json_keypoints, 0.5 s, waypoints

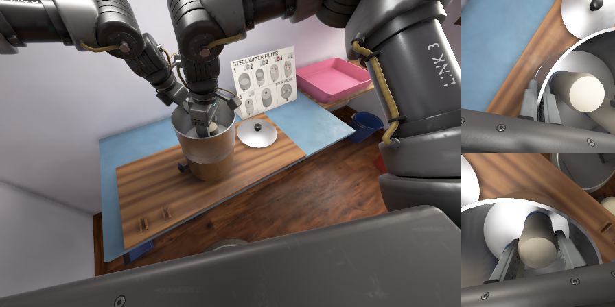R 473 -14 256, 0 0 -100, -91 42 0, 51. L 597 55 256, 21 -27 -94, -79 -62 0, 5. Base. Camera 121 -14 607, 58 -11 -81, -19 -98 0
{"right": {"points": [473.1, -14.0, 376.0, 505.4, -29.2, 256.0, 440.7, 0.5, 256.0]}, "left": {"points": [571.8, 87.5, 368.5, 587.0, 47.1, 255.9, 606.6, 62.5, 255.8]}, "base": [0.0, 0.0, 0.000]}

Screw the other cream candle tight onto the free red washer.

{"right": {"points": [473.4, -12.9, 376.0, 501.8, -31.7, 256.3, 446.8, 4.6, 255.7]}, "left": {"points": [571.7, 87.0, 366.2, 589.6, 48.1, 253.6, 605.9, 61.1, 253.7]}, "base": [-0.1, 0.0, 0.000]}
